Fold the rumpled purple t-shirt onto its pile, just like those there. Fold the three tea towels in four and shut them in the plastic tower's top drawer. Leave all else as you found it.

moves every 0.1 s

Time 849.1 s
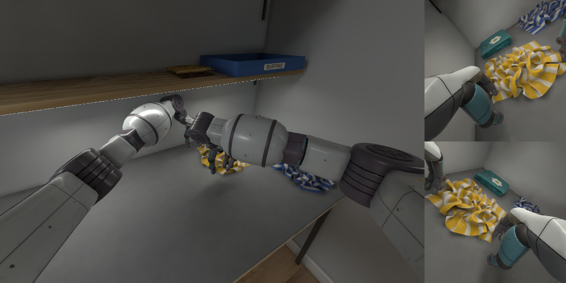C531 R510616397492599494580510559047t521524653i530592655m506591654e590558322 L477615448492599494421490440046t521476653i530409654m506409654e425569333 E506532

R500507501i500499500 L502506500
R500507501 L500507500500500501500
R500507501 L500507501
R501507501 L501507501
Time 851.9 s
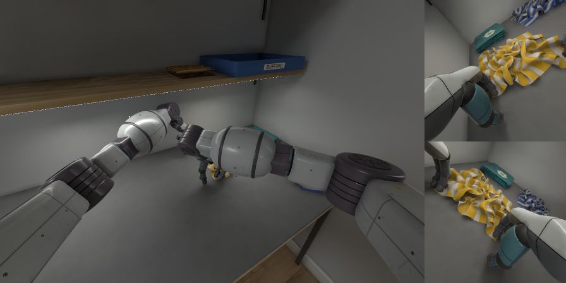C531 R500625391491599493580511559046t522524653i529591654m506591654e584564323 L471624444490599493420488441047t521476653i530409654m506408655e418575329 E506532

R498493499 L499493500m499501499
R501489502 L501490501
R502490502i500501500 L501490500
R501493501 L501493500
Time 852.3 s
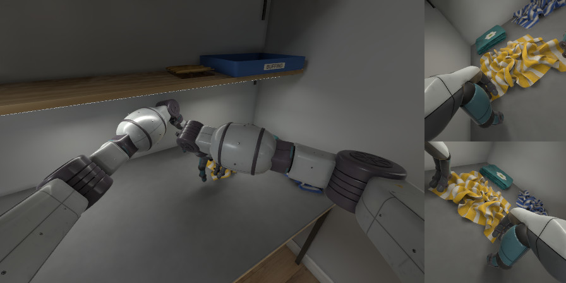C531 R500621391491599493580512559046t522524653i530591655m506591654e584563323 L471620444490599493420488441046t521476653i530409654m506409654e418573330 E506532

hold
hold
hold
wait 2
R503501503501502498500 L504501504501500498500
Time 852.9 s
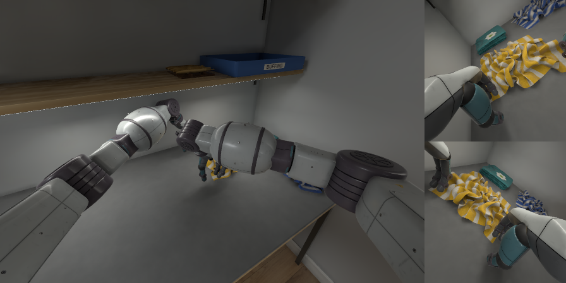C531 R500621391491599493580511559047t522524653i530591655m506591654e584562323 L471620444490599493420488441046t521476653i530409654m506409654e418573330 E506532

R507501507503503496500e497494502 L508502508503499496500
R508502508504503495500e497490503 L510503510503498495500
R508502508503503495500e496488503 L510502510504498495500
R507502508503503495500e495488503 L510502509504498495500
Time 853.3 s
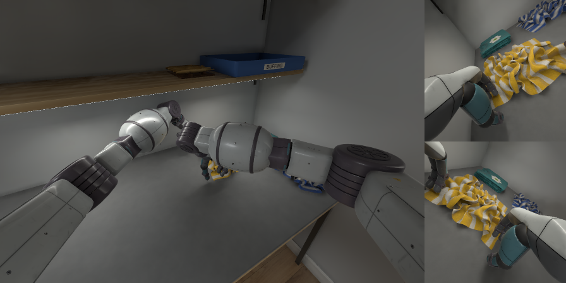C531 R504622395498600498583503555047t522524653i530591655m506591654e583559324 L476621449497600498421497439046t521476653i530409654m505409654e421574330 E506532

R507502508503503496500e495489503 L509503508504498496500
R504508504502502497500e496496502 L506507505
R502511503 L503510503501500499500
R500512502 L501511501
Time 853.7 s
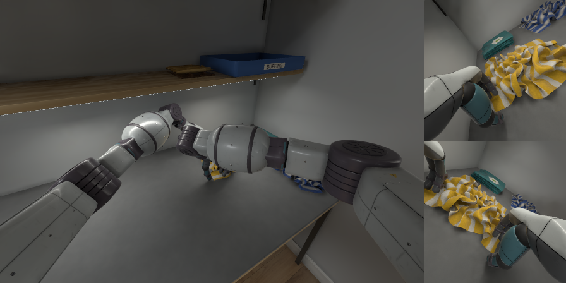C531 R506625397501600500585499553047t522524653i530591655m506591654e581557325 L478624451501600500421501438046t521476653i530409654m505409654e423576330 E506532

R500508501 L500508500
R500504500 L500504500
L500502500
R500503500
hold
Rt500501500i500498499m500499500 Lt500499500
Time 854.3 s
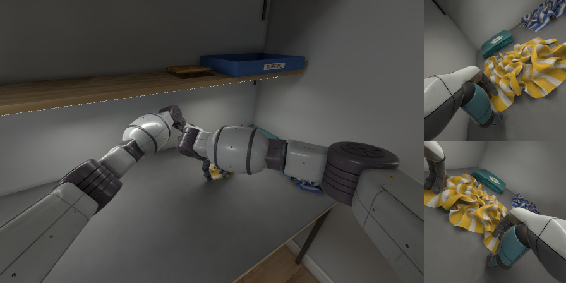C531 R506626397501600501585498553046t522524653i530591655m506591654e580558325 L478625451501600501422501438046t521475653i530409654m505409654e423577330 E506532

R501503501t500504500i500494500m500495500 L501502501t500495500i500504500m500504500
R502503501i500495500 L502502502
R503503502i500496500m500495500 L503502502i500504500
R503503502t500504500i500495500m500495500 L503502502t500496500i500504500m500504501
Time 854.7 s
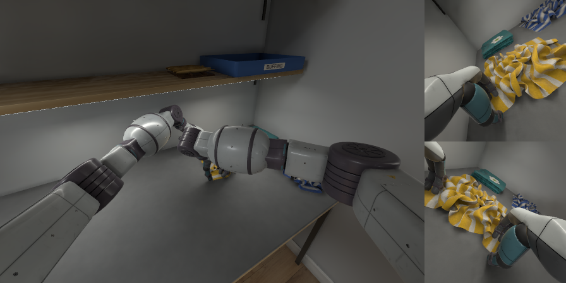C531 R506626398501600501585499553039t522526653i530586655m506586654e581558325 L479625451500600501422501438039t521472653i530413654m505413654e424576330 E506532

R503503502t500504500i500495500m500495500 L503502503t500496500i500504500m500504501
R503503502i500495500m500495500 Lt500496500i500504500m500504500
R503504502t500505500i500495500m500495500 L502502502t500496500i500504500m500505500
Ri500495500m500495500 L502502502t500495500i500504500m500505500
